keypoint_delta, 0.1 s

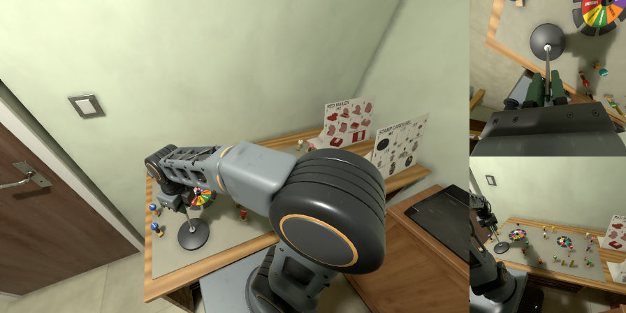R -164 457 280, 0 100 0, 37 0 93, 16. Base. Camera 674, 0 66 75, 100 0 0

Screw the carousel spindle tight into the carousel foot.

R500500499511500492489500511 B500500500
